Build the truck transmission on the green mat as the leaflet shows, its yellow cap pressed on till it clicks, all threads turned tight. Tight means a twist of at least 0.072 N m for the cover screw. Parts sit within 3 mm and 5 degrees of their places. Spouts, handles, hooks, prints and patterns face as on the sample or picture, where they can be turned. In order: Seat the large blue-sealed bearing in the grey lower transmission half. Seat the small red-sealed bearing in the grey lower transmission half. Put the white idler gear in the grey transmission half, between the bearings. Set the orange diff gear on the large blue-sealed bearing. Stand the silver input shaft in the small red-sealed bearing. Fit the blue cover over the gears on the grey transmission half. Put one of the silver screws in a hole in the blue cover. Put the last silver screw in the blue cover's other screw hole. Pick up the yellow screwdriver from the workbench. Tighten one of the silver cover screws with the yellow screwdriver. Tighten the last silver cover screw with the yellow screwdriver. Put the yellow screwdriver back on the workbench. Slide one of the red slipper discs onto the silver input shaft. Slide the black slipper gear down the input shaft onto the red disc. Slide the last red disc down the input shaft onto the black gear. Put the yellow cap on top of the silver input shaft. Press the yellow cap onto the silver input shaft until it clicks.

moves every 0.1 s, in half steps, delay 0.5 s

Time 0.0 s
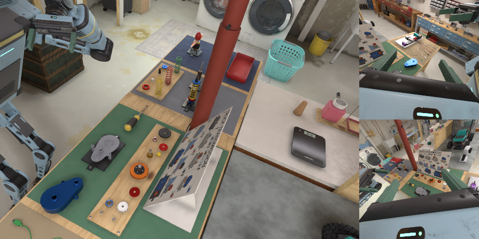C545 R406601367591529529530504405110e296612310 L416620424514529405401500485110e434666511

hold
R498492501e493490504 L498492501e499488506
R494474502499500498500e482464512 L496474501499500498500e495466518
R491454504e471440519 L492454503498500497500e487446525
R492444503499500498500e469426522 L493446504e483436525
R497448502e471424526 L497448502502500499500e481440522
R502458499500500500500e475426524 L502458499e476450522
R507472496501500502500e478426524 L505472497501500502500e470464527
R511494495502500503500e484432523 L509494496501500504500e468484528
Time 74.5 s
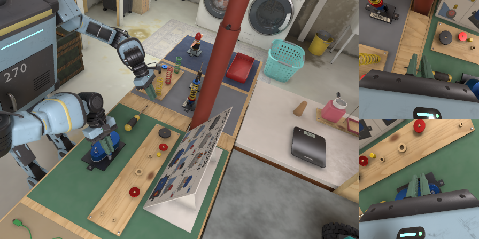C545 R464704393532591475438500422008e408630345 L502698468547586482465500406012e450672547

R502508499
R502514496
R502514496
R502512499
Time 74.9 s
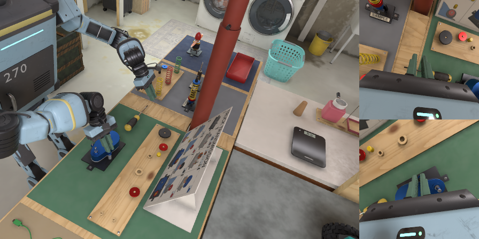C545 R464708394532591475438500422008e408632346 L502697468547586482465500406012e450672547

R501512502
R501512502
R500508500
hold
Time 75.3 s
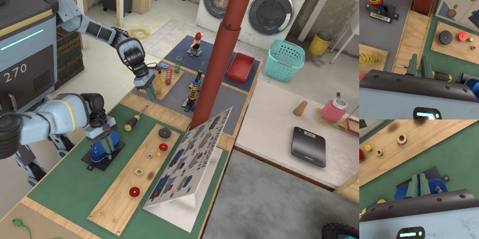C545 R464710394532591475438500422008e408633346 L502698468547586482465500406012e450672547

hold
R500500500500500500511
hold
hold
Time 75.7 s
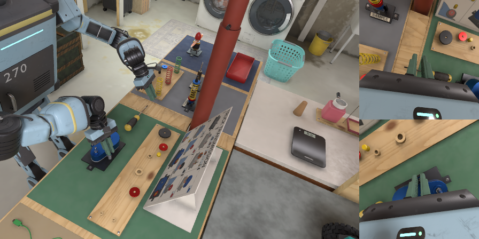C545 R465712394532591475438500422008e409635346 L502698468547586482465500406012e450672547

hold
hold
hold
hold
hold
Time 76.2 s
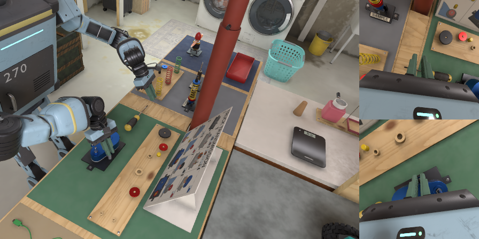C545 R465712394532591475438500422008e409635346 L502698468547586482465500406012e450672547

R500494500
R500484500
R500482500
R500490500
hold
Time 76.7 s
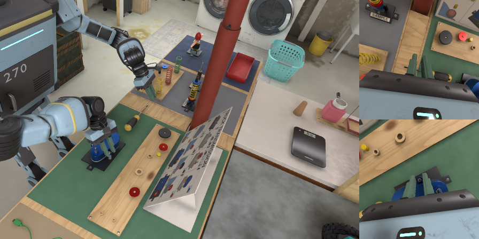C545 R465712394532591475438500422019e409635346 L502698468547586482465500406012e450672547

R500500500
hold
R499498498500498500500 L497502497503504500540
R501494494500492500500 L492504494505514503540
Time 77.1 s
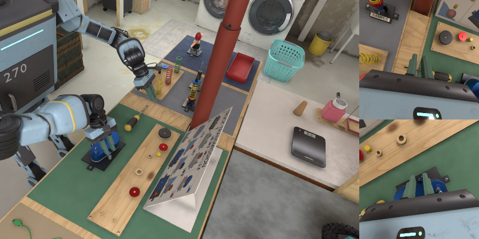C545 R465710394532591475438500422019e408633346 L502697468547586482465500406012e450672547

R501488489500484497500 L487506487511528507538
R499484483500476497500 L482510481516544510500
R498480478500470497500 L474514475519556510500
R498476478499466496500e469474463 L470516473516564510500
R496474477498466494500e468472464 L470514473515568511500
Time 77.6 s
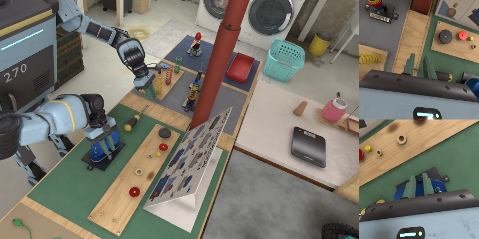C545 R465709393532591476440500420019e408633345 L501698468545587482461501408037e450671547

R498474476498466494500 L470514473512570511500
R498478476498466494500 L470516470508570509500
R499478477496470493500 L471514472504570507500
R499480483496476493500 L470512473501570507500
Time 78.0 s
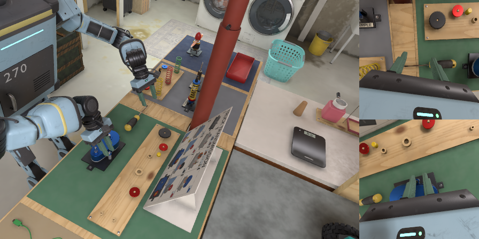C545 R464705389540590483459501409019e402629338 L496701463530593478428507431060e453669545

R498486488497482497500 L470512473498570507500
R499492493499490498500 L471518475494568505500
R502498496499496498500 L474522475491564505500
L479528481493548504500
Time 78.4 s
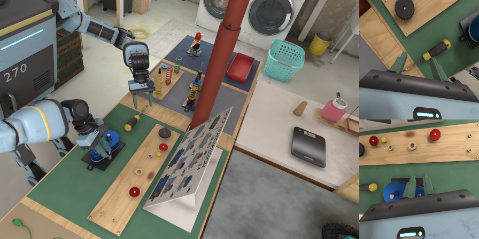C545 R464700384547588492480501402019e396625331 L490704457512596474404505472060e455668542

R500500500 L491530492496522501500
L497526500499506498500
L500512500
L500502500500500500500
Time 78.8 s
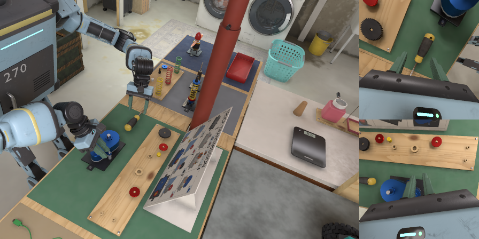C545 R464697382550586496492500400019e391623327 L483708451490595469404499530060e458668537

hold
hold
hold
hold
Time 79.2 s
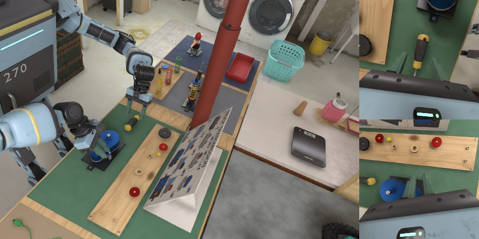C545 R464697382550586495492500400019e391623327 L481713450487594469408500540060e457670536

hold
L501500502
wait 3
L499508498
L497518500
L497528500
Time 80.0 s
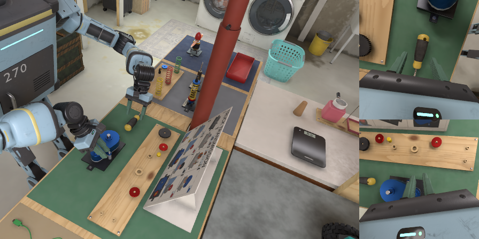C545 R464697382550586495492500400019e391623327 L481713450486594469408500539060e457670536

L498534501500502500500
L498530501
L498522501500500500460
L500512500500500500460
L500506500500500500460
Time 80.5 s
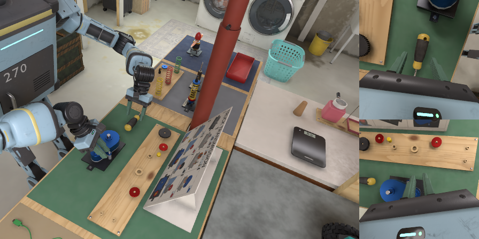C545 R464697382550586495492500400019e391623327 L481715450486594469408500539060e456671536

L500502500499500498460
L500500500500500500468
hold
L500500500500500500500
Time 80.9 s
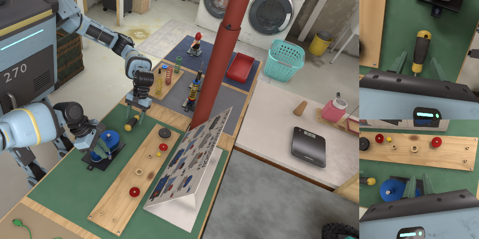C545 R464697382550586495492500400019e391623327 L481721450486594469408500540060e455672536

hold
hold
R496488501503490500540 L500488500
R492472499506478501540 L498474494498500501500
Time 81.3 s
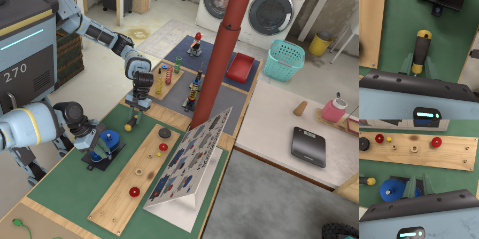C545 R464697382550586495492500400019e391623327 L481722450486594469409500540031e455673536

R482450497509462498533e450466468 L489456471493502504500
R475434498512450495500 L478444445486506509500
R475428498514446491500e427464465 L475438435485508510500
R477428498514446488500e433472473 L475440435485506510500
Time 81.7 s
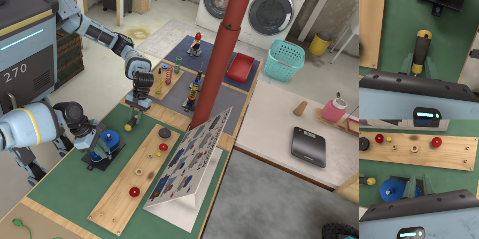C545 R463696382550587498495500400027e390623326 L481721450486594469409500540031e455672536

R476428499511448485500e433488473 L474442438483506511500
R475428498513448481500e434516471 L473442436483506511500
R475420498514448476500e436540473 L475434432482506510500
R473422496515450472500e442552478 L471432428482506510500
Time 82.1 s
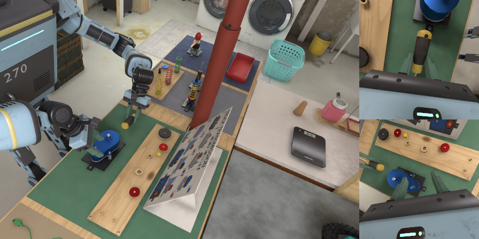C545 R459683381550584522528508404060e377615319 L477709440480590462410499544031e458672531

R473424496516454469500 L470426423479506509500
R479442497512464474500 L469426422478508511500
R489462499507476481500 L469426422478506511500
R496482501 L471426425478506511500
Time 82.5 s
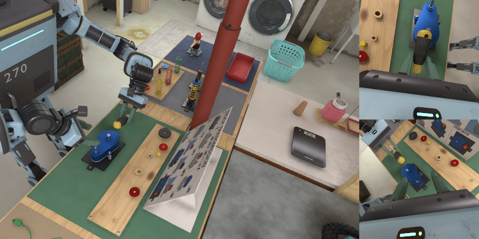C545 R455668381549574546560510420060e366615314 L472698428472584453412497547031e460672524

R498496501500496497500 L474434431482506510500e500496440
R498500501 L481450449485504507500
L488466466491502505500
L493482485494500502500
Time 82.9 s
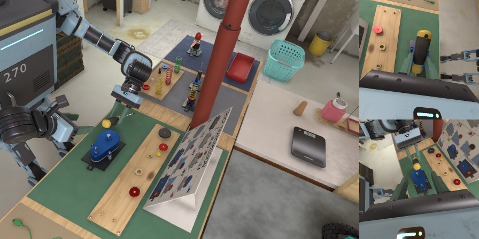C545 R450653380546558567582501443060e354624311 L465680408462571441415499552031e462670508

L497496497
hold
hold
R505510506
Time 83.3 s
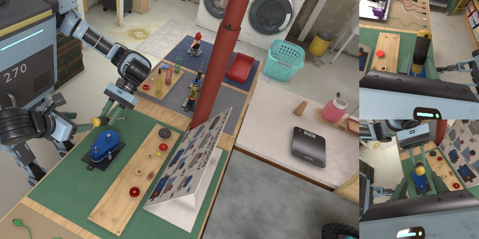C545 R449652380545557568583500445060e354625311 L460669397457563435417500555031e463669499

R513520515
R522530523
R527536529498500501500
R528536537
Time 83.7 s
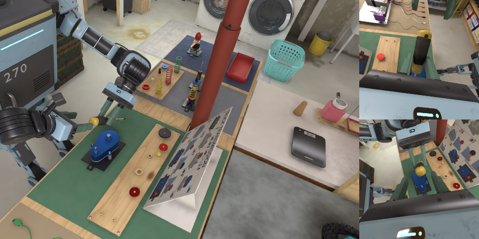C545 R449652380545557568583500445060e354625311 L460668396457561434416500555031e462669497

R526534538
R520526530
R515518521500500500460
R507510512500500500460
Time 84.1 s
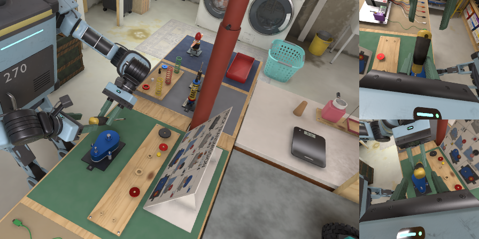C545 R453657384545558568583500445060e358626311 L460668396457561434417500555031e462669497

R502504506500500500460
R500502500500500500460
R500500500500500500467
hold
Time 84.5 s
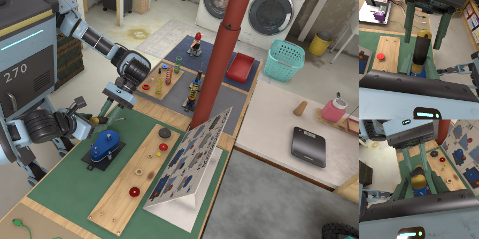C545 R458664391544558568584500445060e368628314 L460668396457561434417500555031e462668497

hold
hold
hold
L500500500500500500524
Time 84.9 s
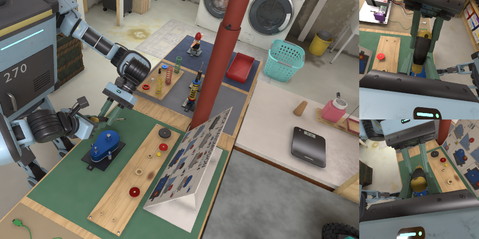C545 R459665392544558568584500445032e369628314 L460668396457561434416500555031e462669497

hold
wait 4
L504492507
L514480523
R500500500 L521470532
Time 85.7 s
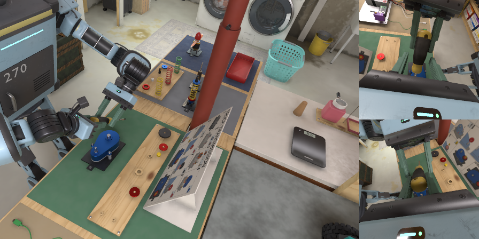C545 R459665392544558568584500445032e369628314 L460668396457561434416500555055e462669497

L522468533
R502498499495496497500 L525472542
R500496497484488490500e507484502 L532476557
R500492497469474482500 L536484571
R500490497451458473500 L537492581
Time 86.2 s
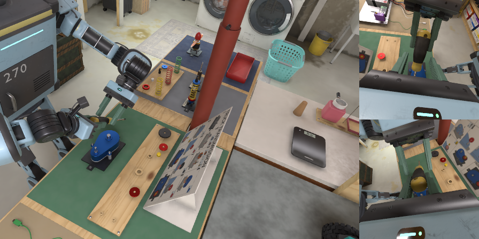C545 R459665392544558568584500445032e369628314 L461666398457561434416500555055e463668499

R502488499440444469500 L530498571
R504490499436434470500 L521500550
R507492499437428471500e548460530 L513500528
R508494501440424475500e551460536
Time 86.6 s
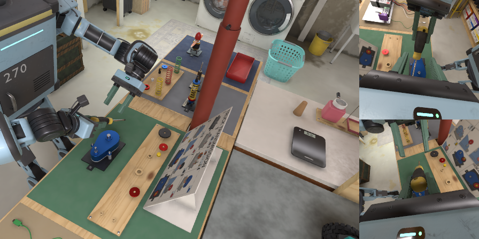C545 R459664392543562566587491451032e370625315 L468659410457561434416500555055e466664509

R508498504442420480500
R509502505444416486500
R511506507450412493500 L500502500
R510508509453410497500e558476554
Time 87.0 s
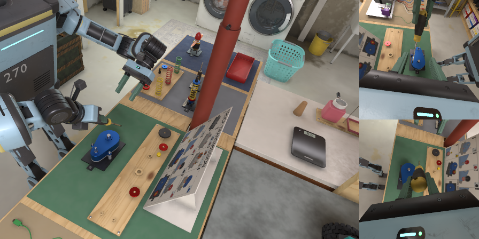C545 R459662392532580551591460505032e380618320 L474658424457561434416500555055e465664518

R510512509457412502500e556478558
R510514509461414506500e551488559
R510510509471428509500e541494552
R508512506481450508500e528498537
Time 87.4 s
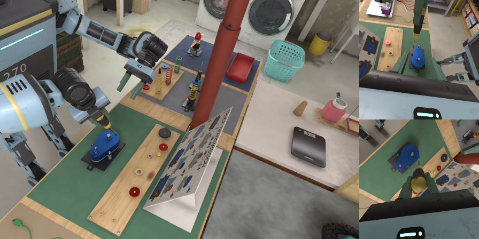C545 R461662392519594529560466572032e392612330 L474658424457561434416500555055e465664518

R503510503489470506500
hold
hold
hold
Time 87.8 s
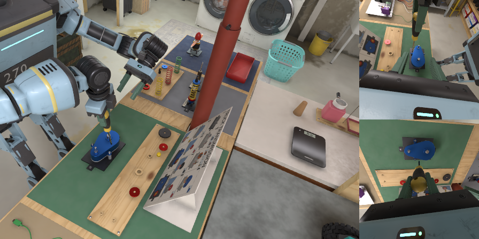C545 R464665395504600506500494600032e403609343 L474658424457561434416500555055e465663518

hold
R500510500
R500520500
R502524499
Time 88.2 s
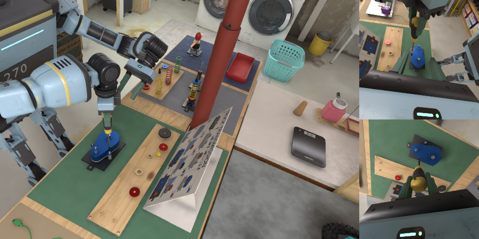C545 R464666395500600500482500598032e406609345 L474658424457561434416500555055e465664518

R502522499
R500518500
R500514500499506498500
R500508500500542497500
